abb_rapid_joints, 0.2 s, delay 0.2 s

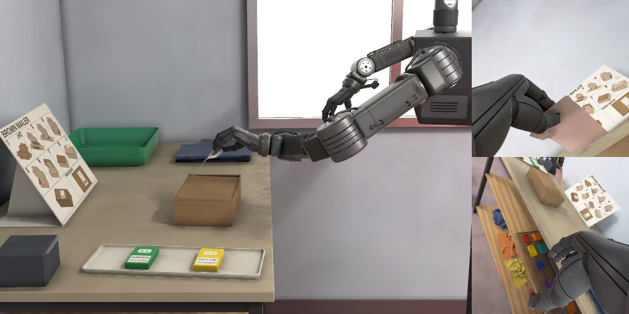R joints 50 101 -71 130 100 -32 -26, 368 -318 962, 4 4 -100, 71 71 5, 62, tips 12 2 105, 18 77 105, 4 77 105, -11 78 102, -23 77 91. L joints 57 43 -87 100 -40 -72 108, 640 191 981, 85 14 -50, -49 -9 -87, 0, tips 13 -36 104, 18 -44 105, 4 -45 105, -10 -43 102, -22 -42 92. Torso joints 747. Base. Camera 103 1936 1425, 26 -93 -25, -96 -26 -2
T_ROB_R: MoveAbsJ [50.5,101.2,-70.7,129.5,99.9,-32.3,-25.5], vmax, fine, tool0;
T_ROB_R: g_MoveTo 62.4;
T_ROB_R: Set_thumb [12.4,1.6,104.5];
T_ROB_R: Set_index [17.7,76.7,105.1];
T_ROB_R: Set_middle [3.5,76.6,105.2];
T_ROB_R: Set_ring [-10.9,77.5,102.0];
T_ROB_R: Set_little [-22.9,77.0,91.0];
T_ROB_L: MoveAbsJ [56.6,42.8,-86.7,99.5,-40.4,-72.0,108.2], vmax, fine, tool0;
T_ROB_L: g_MoveTo 0.0;
T_ROB_L: Set_thumb [12.6,-35.8,103.8];
T_ROB_L: Set_index [17.6,-44.0,105.3];
T_ROB_L: Set_middle [3.5,-45.2,104.9];
T_ROB_L: Set_ring [-10.0,-42.6,101.7];
T_ROB_L: Set_little [-22.5,-41.6,91.8];
Set_torso [747.4];
Set_base [0.0,0.0,0.0];

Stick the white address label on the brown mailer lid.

T_ROB_R: MoveAbsJ [50.3,94.8,-68.8,128.5,94.0,-34.0,-19.2], vmax, fine, tool0;
T_ROB_R: Set_thumb [12.0,1.9,104.5];
T_ROB_R: Set_middle [3.7,76.7,105.3];
T_ROB_R: Set_ring [-10.9,77.4,102.0];
T_ROB_R: Set_little [-23.1,78.1,90.3];
T_ROB_L: MoveAbsJ [56.0,41.8,-86.8,96.7,-41.5,-70.8,109.9], vmax, fine, tool0;
T_ROB_L: Set_thumb [14.0,-45.6,99.7];
T_ROB_L: Set_index [16.8,-35.3,101.7];
T_ROB_L: Set_middle [3.8,-42.0,103.5];
T_ROB_L: Set_ring [-9.9,-41.8,101.0];
